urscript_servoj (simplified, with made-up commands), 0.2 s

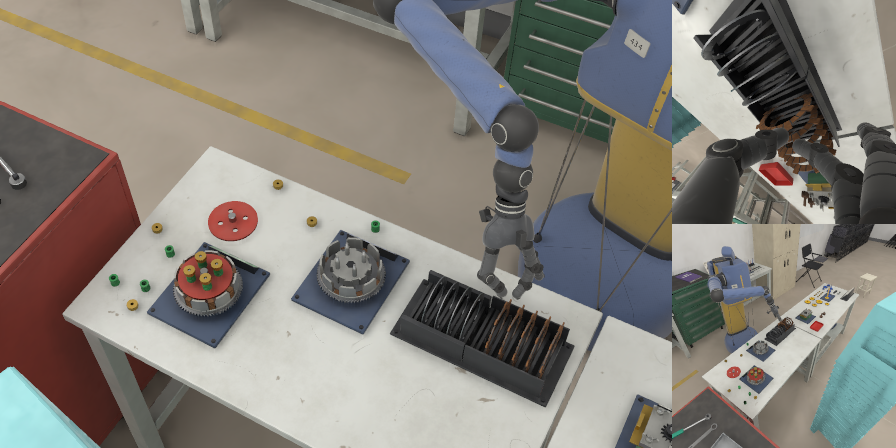R joints 104 21 -97 101 -66 -3 8, 825 108 171, 31 29 -91, -92 33 -20, 46, tips 0 -5 173, 15 103 172, -15 23 178. Torso joints 591. Base. Camera 1786 641 1749, -42 -45 -79, -71 71 -3
servoj([1.8121, 0.3716, -1.6885, 1.7585, -1.1478, -0.0496, 0.1436])
rq_move(178)
set_thumb([0.000, -0.005, 0.173])
set_index([0.015, 0.103, 0.172])
set_middle([-0.015, 0.023, 0.178])
set_torso([0.591])
set_base([0.000, 0.000, 0.0000])

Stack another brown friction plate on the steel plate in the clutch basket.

servoj([1.7868, 0.3688, -1.6980, 1.7453, -1.1288, -0.0660, 0.1147])
rq_move(179)
set_middle([-0.015, 0.024, 0.178])
